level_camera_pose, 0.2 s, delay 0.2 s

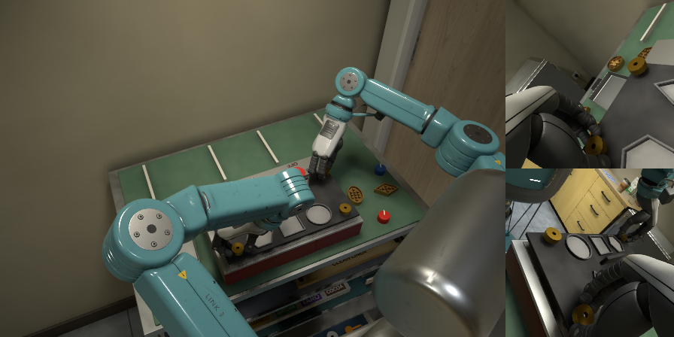R 155 747 684, 0 100 0, -64 0 -77, 23, tips 15 28 124, 24 67 125, 6 66 125. L -56 747 465, 0 100 0, 100 0 4, 22, tips 15 -28 125, 24 -66 125, 6 -65 126. Base. Camera 1683, -2 73 68, 100 3 0
R539687421500600500436500423023t500500500i500500500m500500500 L486687366500600500600500504022t500500500i500500500m500500500 B500500500

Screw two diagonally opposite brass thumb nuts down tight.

R538687421501600500410501456023t500498500i500496500 L486687366500600500593500464005t501486496i499506499m500506498
